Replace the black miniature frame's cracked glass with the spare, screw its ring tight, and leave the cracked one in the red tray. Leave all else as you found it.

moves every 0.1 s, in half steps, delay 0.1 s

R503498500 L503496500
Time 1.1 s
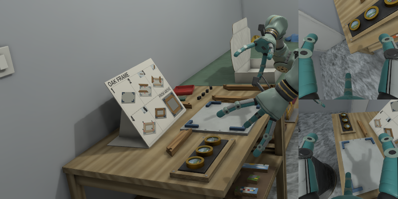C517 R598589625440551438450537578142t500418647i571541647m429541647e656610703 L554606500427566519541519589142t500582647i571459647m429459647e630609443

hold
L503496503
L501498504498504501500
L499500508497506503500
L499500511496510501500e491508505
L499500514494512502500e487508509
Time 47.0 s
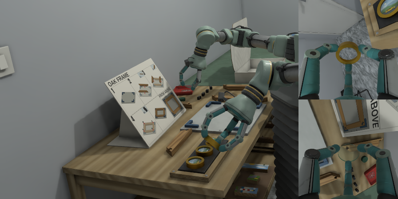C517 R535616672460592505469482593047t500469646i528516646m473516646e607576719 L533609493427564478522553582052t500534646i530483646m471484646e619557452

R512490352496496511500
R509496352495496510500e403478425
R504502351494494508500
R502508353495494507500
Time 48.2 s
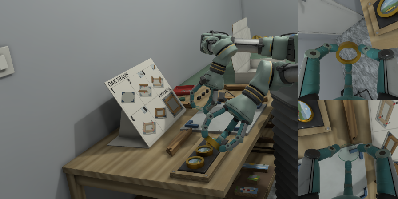C517 R537620594456590497463485592047t500469646i528516646m473516646e562569665 L533609493427564478522553582052t500534646i530483646m471484646e620557452

R510528365502494469500e476532359
R509534376503494461500
R505534405505494456500 Lt501479492i473518486m524513490
R503532436505494456500
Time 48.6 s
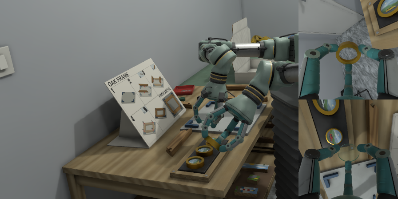C517 R539625569473596498458490590047t500469646i528516646m473516646e557574640 L533609493427564478522553582052t500534646i530483646m471484646e620557452

R501524467503496463500
R500516487502496472500
R502508499501498483500
hold
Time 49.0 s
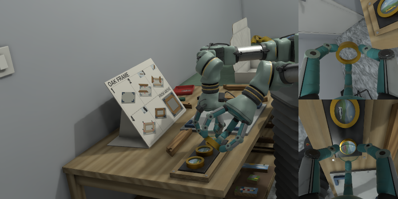C517 R540631560497600500454499589047t500469646i528516646m473516646e557577629 L533609493427564478522553582052t500534646i530484646m471484646e619557452

hold
hold
hold
hold
R501498504
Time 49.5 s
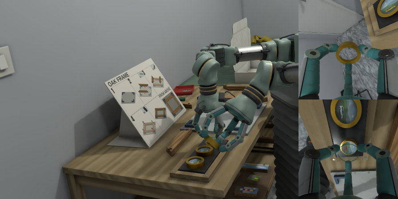C517 R540631560500600500454500589047t500469646i528516646m473516646e557577628 L533609493427564478522553582052t500534646i530484646m471484646e619557452

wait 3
R501506502
R501514502
R500518500
R500516500
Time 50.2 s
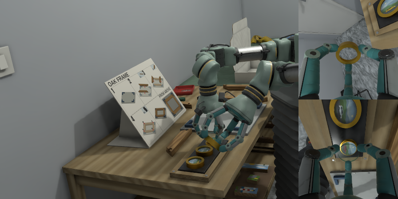C517 R540633560500600500454500589047t500469646i528516646m473516646e557578628 L533609493427564478522553582052t500534646i530484646m471484646e619557452

R501514502
R503512503i490493496
R503508503
hold
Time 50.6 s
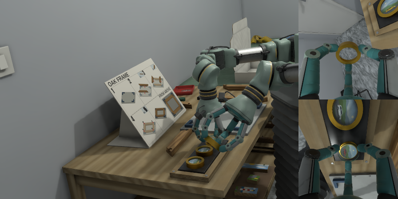C517 R539636560500600500454500589047t500469646i528516646m473516646e557580628 L533609493427564478522553582052t500534646i530484646m471484646e619557452

R501500502
hold
hold
Rt500504499i495497499m505497499
Rt500499500i500500501m501500500
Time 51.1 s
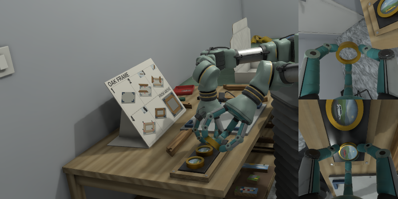C517 R539637560500600500454500589047t500469646i528516646m473516646e557581628 L533609493427564478522553582052t500534646i530484646m471484646e619557452

Rt500498500i501501500m499501500
Rt500497500i502501500m498501500
Rt500497500i503502500m497502500
Rt500493500i506504500m493503500
Ri505503500m494503500
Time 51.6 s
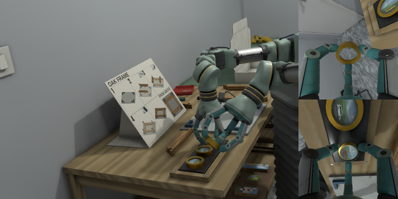C517 R539637560500600500454500589055t500465647i531517647m470518647e557581628 L533609493427564478522553582052t500534646i530484646m471484646e619557452

hold
Rt500498500
hold
R503492503
R503484503
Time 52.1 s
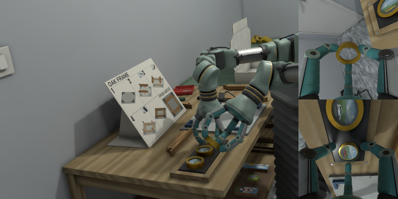C517 R539637560500600500454500589066t500459647i535520647m465520647e557581628 L533609493427564478522553582052t500534646i530484646m471484646e619557452

R503468503
R501452502
R501446504496502511500
R505450509488504529500e499484535
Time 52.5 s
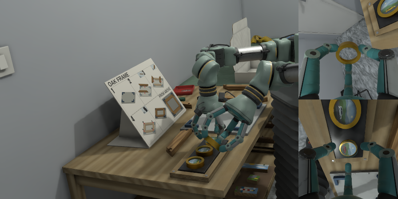C517 R539631560500600500454500589066t500459647i535520647m465520647e557578628 L533609493427564478522553582052t500534646i530484646m471484646e619557452

R506456519481506545500e497498561 L504492510506500498500
R503456531476506555500 L504484523516498491500
R501452547475508556500 L505480551527494482500
R498448565475508556500 L506490587530492474500
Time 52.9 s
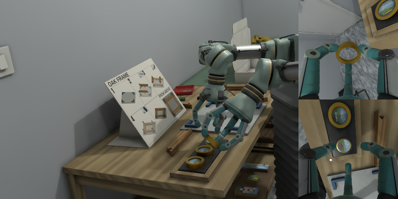C517 R539623563473596490457497590066t500459647i535520647m465520647e557575637 L533608495429568482523547585052t500534646i530484646m471484646e620557452

R497444585475508551500 L509504614527490466500
R494438603477506547500 L509516627523488462500
R489434615480508541500 L509524627518488460500
R484428619480508538500e543494632 L509528624514486459500
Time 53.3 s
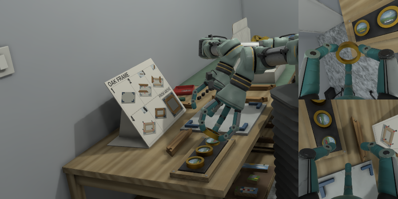C517 R537613578444580478462499592066t500459647i535520647m465520647e559572656 L535610514445583489525528593052t500534646i530484646m471484646e610548462

R479420613484512530500e546496624 L511530623512488458500
R471408604486514520500 L509530624512488458500
R471406607492516509500 L509530627511488461500
R482418616498516501500 L511528628511488464500
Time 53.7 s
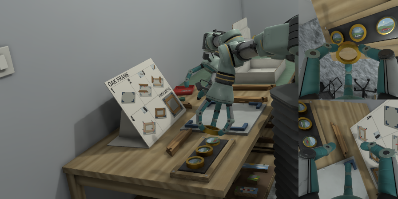C517 R532598597430567475469502595066t500459647i535520647m465520647e567570678 L537616536469595492523515596052t500534646i530484646m471484646e595542481

R494442622505516496500 L511528620511488467500
R504466618508518493500 L509532606509488468500
R506488593512518492500 L506536577509488471500
R506508559512516492500 L504536547509490477500t501478492i474518486m523512491
